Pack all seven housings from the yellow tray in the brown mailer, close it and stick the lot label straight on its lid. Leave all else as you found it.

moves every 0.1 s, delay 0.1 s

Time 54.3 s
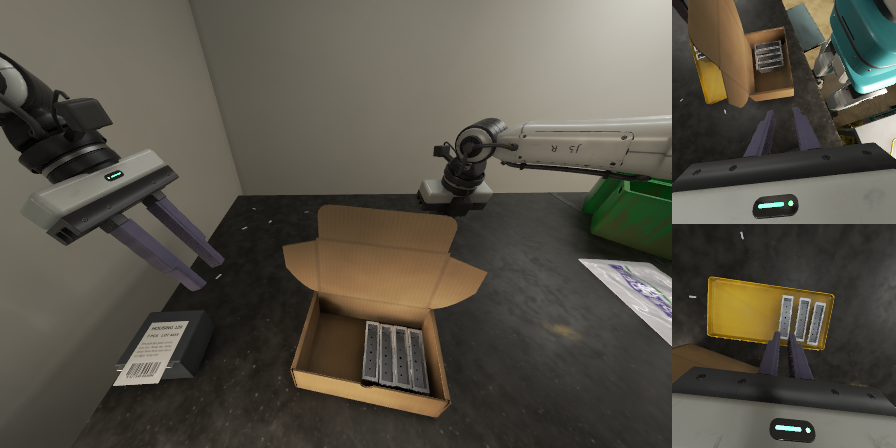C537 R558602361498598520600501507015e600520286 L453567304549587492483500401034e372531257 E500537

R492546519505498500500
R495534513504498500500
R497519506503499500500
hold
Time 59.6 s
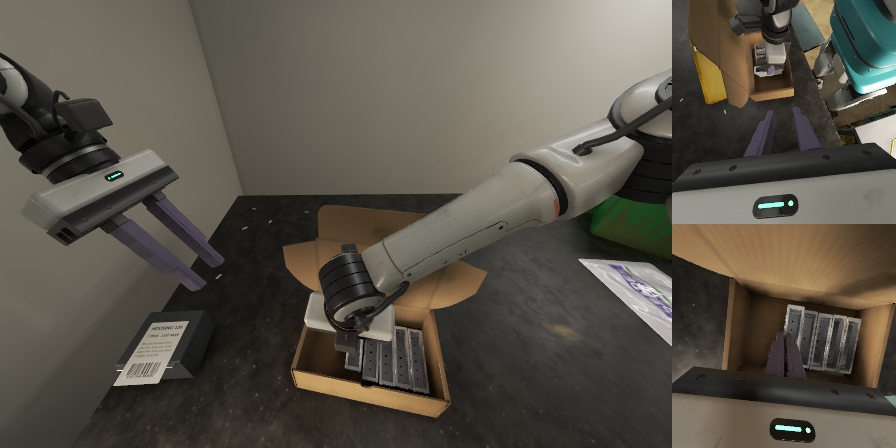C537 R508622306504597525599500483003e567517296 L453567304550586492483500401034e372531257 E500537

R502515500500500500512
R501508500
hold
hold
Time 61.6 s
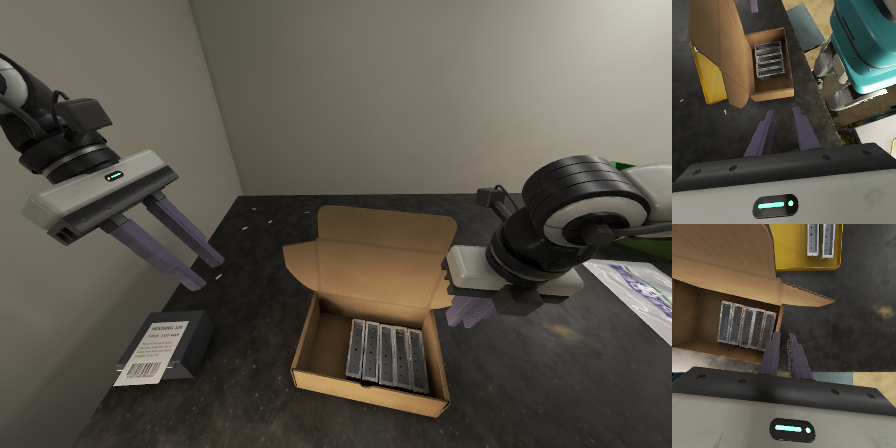C537 R559592303502599516600500491015e624514258 L453567304550586492483500401034e372531257 E500537

R557490517497498499500
R550496529497497499500
R541502542498497499500
R523511552500497499500
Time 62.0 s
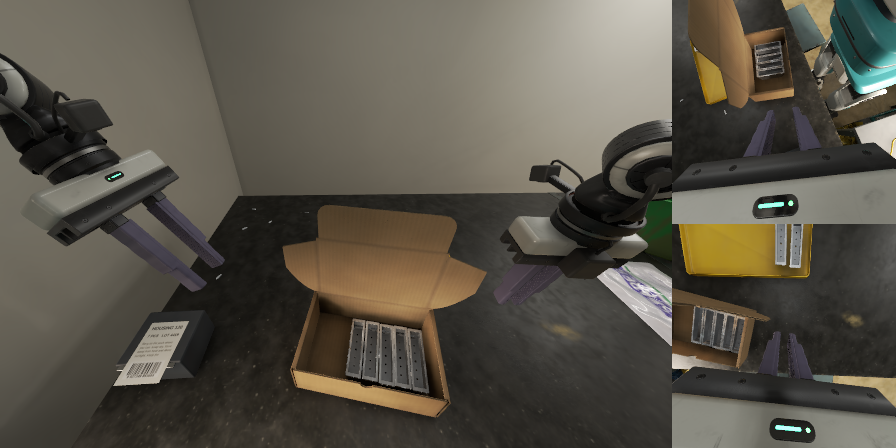C537 R580589315501599512600500495015e630521251 L453567304550586492483500401034e372531257 E500537

R507519557502497499500
R495525558503497499500
R487528556505497500500
R482530554506497500500
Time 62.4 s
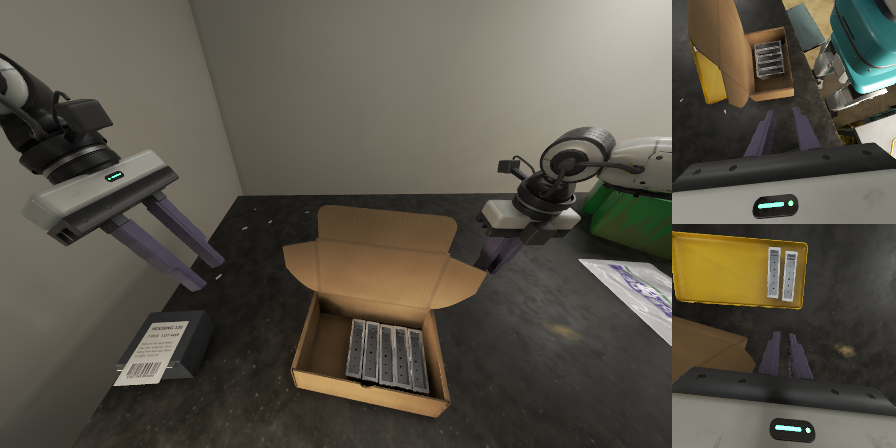C537 R579598339500599515600500500015e621521267 L453567304549587492483500401034e372531257 E500537

R480531553506497500500
R479533551506496500500
R479533548506496500500
R483528538505497500500
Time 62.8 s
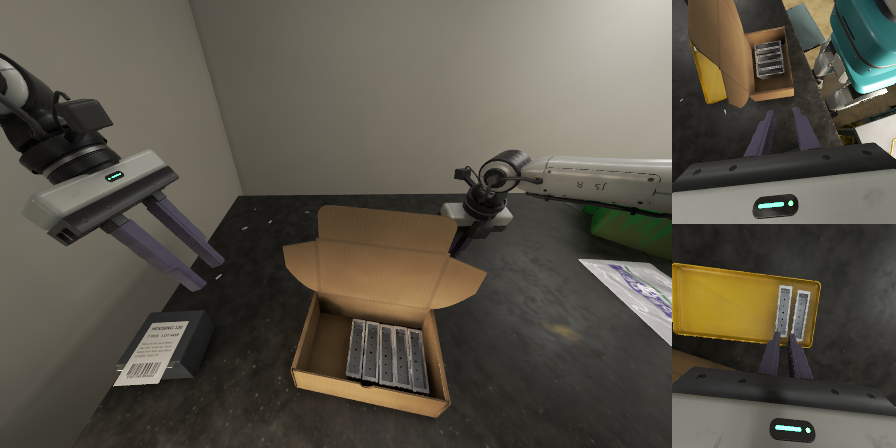C537 R570611360498598522600501505015e608527282 L453567304549587492483500401034e372531257 E500537

R488522527505498499500
R493512515
hold
R500501501
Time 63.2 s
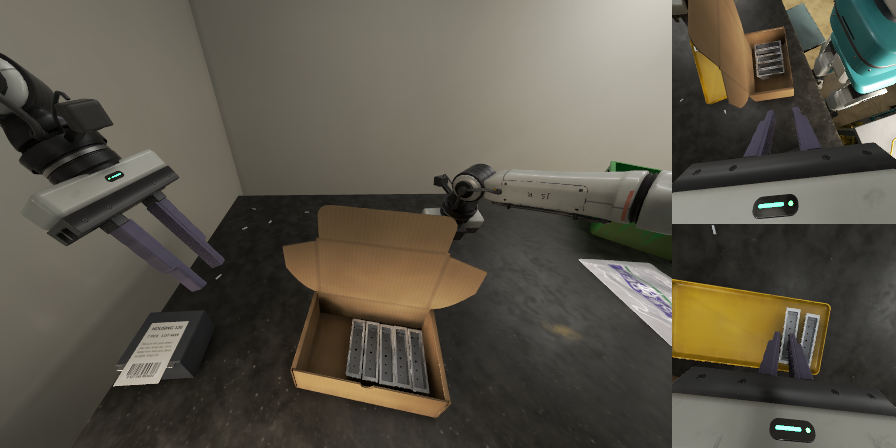C537 R567617367498597526600500507015e603531287 L453567304549586492483500402034e372531257 E500537

hold
hold
hold
R500511500
R500521501
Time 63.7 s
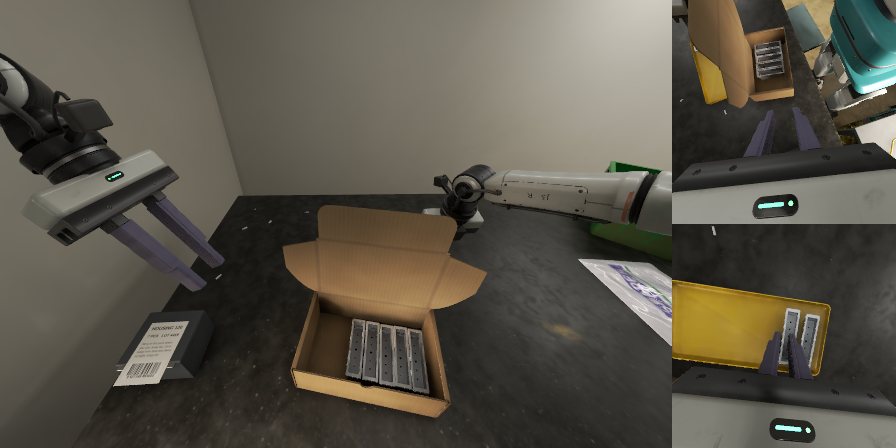C537 R567619367498596526600500507015e603532287 L453567304550586492483500401034e372531257 E500537

R500524500
R500520501500500500485
R500512500e497503502
hold
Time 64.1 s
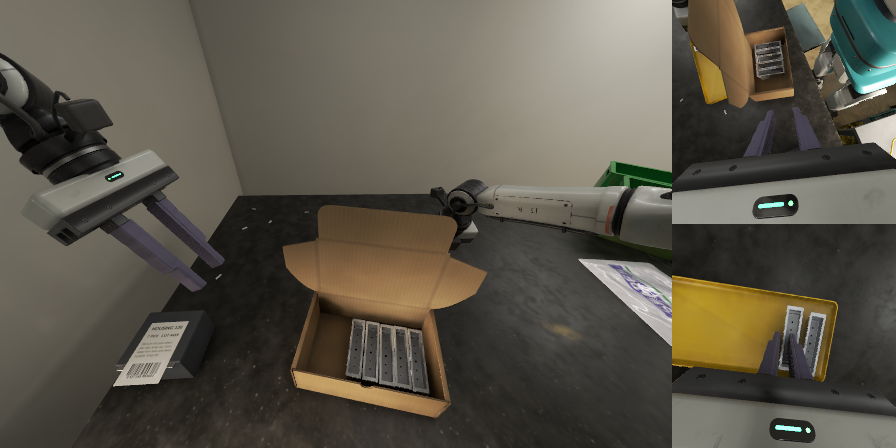C537 R567627368498597526600500507015e602536288 L453567304550586492483500401034e372531257 E500537

hold
hold
R500500500
R500498500
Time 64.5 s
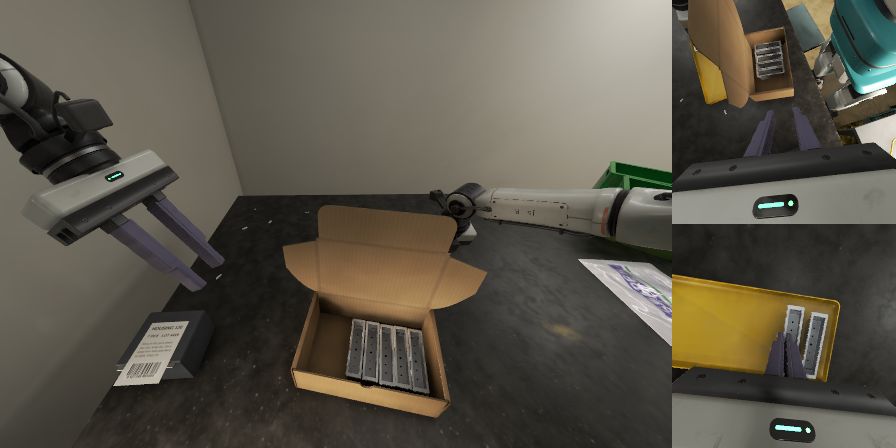C537 R567627368498597526600500507003e602535289 L453567304550586492483500401034e372531257 E500537

R500484500
R501468497
R506459485498502501500
R512458470495503501500
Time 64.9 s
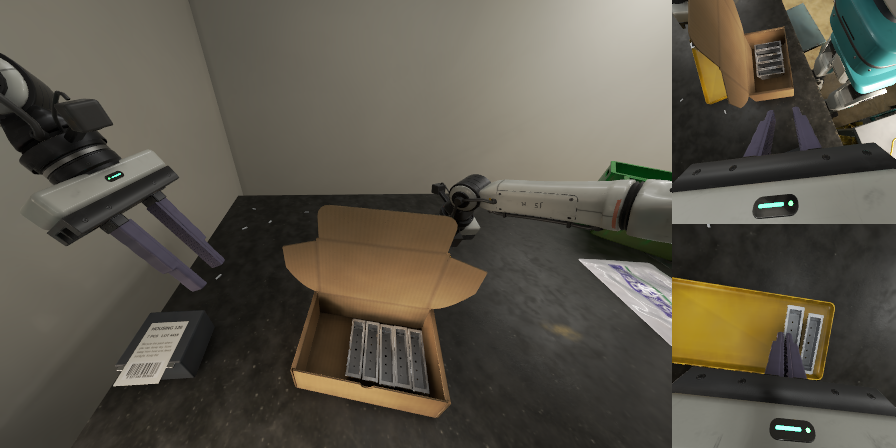C537 R568616365498597525600500506003e605529285 L453567304550586492483500401034e372531257 E500537

R517463456493504501500
R520470447492505501500e529482468
R521477443492505501500e529487465
R519480441492505500500
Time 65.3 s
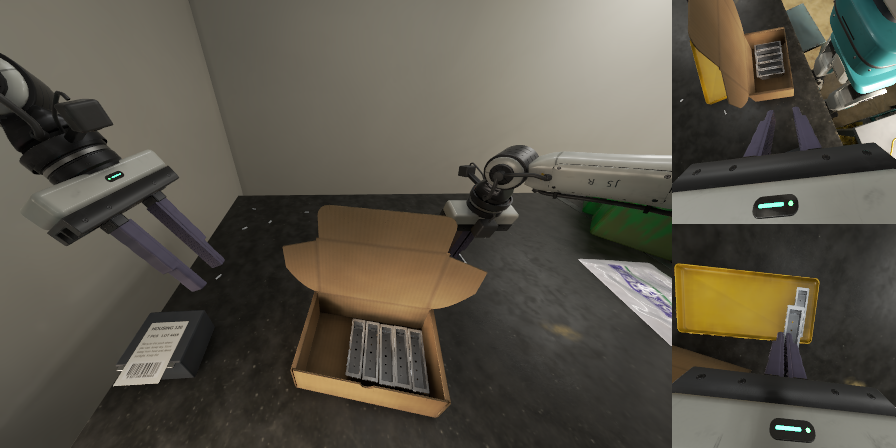C537 R575603347498598518600502500003e618522271 L453567304550586492483500402034e372531257 E500537

R516483439492506499500
R512485438492506499500
R504488437493506500500
R495491438495506499500e516505469
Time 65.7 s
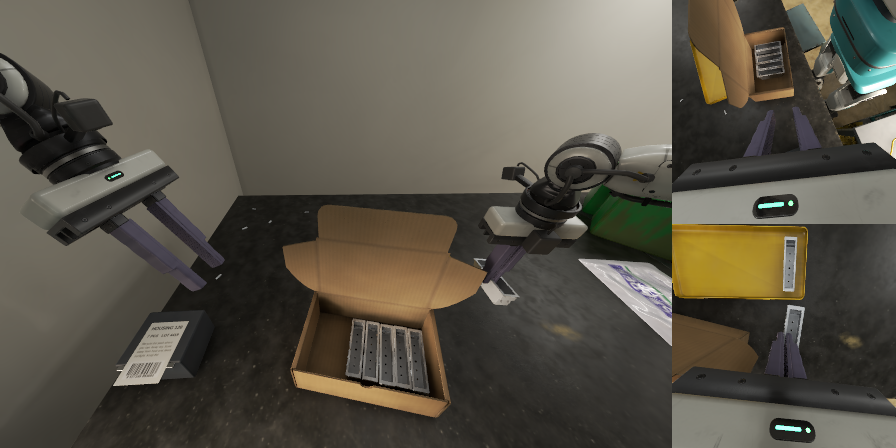C537 R581595321500600509600501492003e629523255 L453567304550586491483500402034e372531257 E500537

R480495443497505499500e508499480
R465499451498505499500e499493497
R452503466500504499500
R443506480502503499500
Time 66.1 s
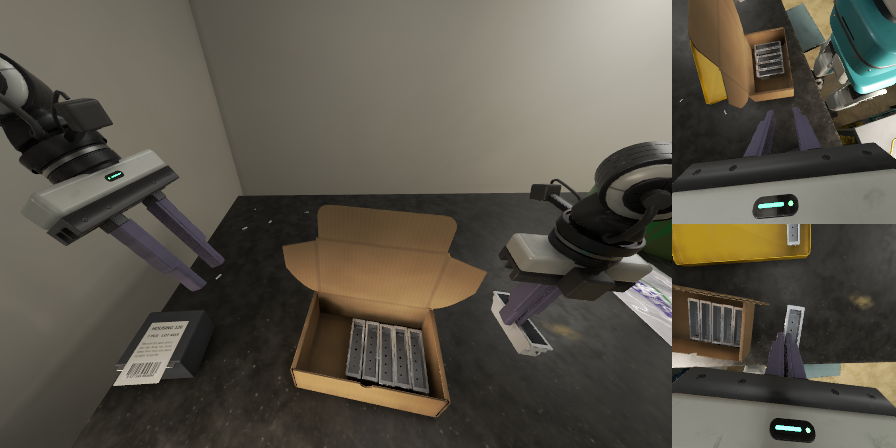C537 R570593299502600506599499484003e629520253 L453567304550586492483500402034e372531257 E500537

R439508491503502499500
R437509500504501500500e452472551
R436510507504500501500e444477549
R437510511505500501500e439484545
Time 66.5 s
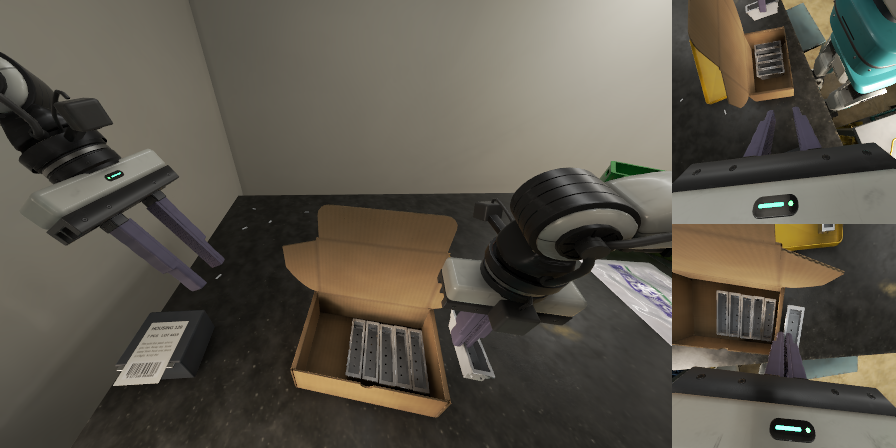C537 R545597296505599512598497482003e609509274 L453567304549587492483500402034e372531257 E500537

R437510513505500501500e437491539
R437510516506499501500e436496533
R438510518506499501500e436501527
R441509518506499501500e440504520
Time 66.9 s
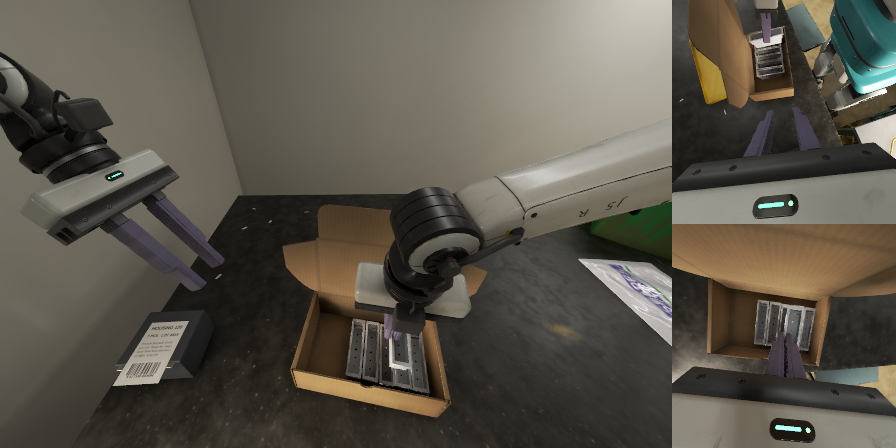C537 R518601302505598520598498482003e581506288 L453567304549587492483500402034e372531257 E500537

R451508515504499501500e452505513
R464506511503500501500e465505507
R481503506502500501500e482504504
R493501502
